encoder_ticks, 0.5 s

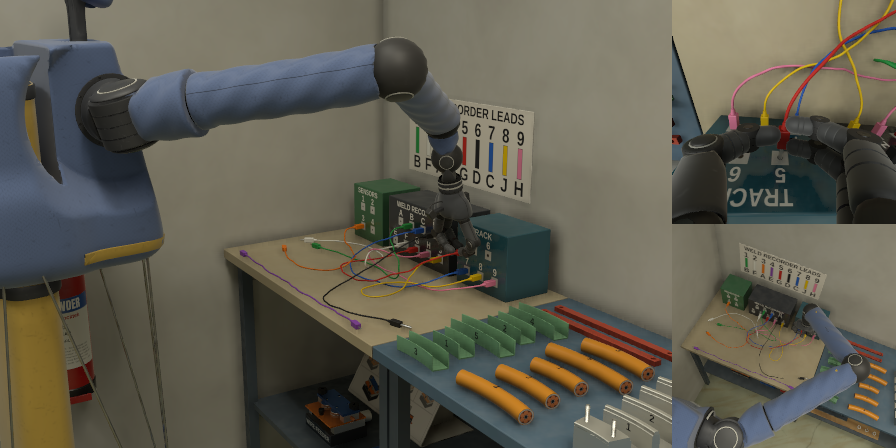R joints 107 47 -124 95 -57 2 49, 867 -373 104, 22 5 -97, 2 100 6, 5, tips 0 -15 159, 15 11 159, -15 14 160. Torso joints 768. Base. Camera -502 -1916 739, 52 81 -26, 84 -55 -2
3265,2584,638,3131,1400,2069,2607,5,0,-15,159,15,11,159,-15,14,160,768,0,0,2048

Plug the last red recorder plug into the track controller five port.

3259,2575,641,3108,1401,2077,2597,0,0,1,148,15,0,153,-15,-1,152,768,0,0,2048
